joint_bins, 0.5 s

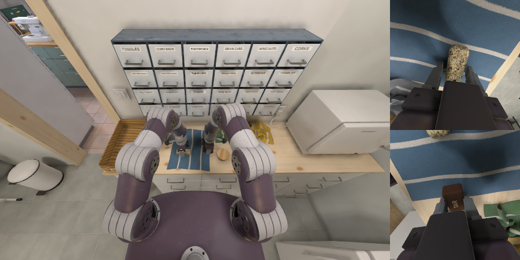R joints -14 48 24 84 0 23 -76, 470 -90 46, 0 0 -100, 100 -1 0, 40. L joints -14 50 28 80 0 23 -76, 468 85 26, -1 0 -100, -100 0 1, 56. Torso joints 811. Base. Head 0 52. Camera 20 0 831, 62 0 -78, 0 -100 0

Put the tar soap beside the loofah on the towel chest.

124 129 127 126 128 129 132 100 129 104 129 145 126 130 138 151 128 128 128 128 128 128
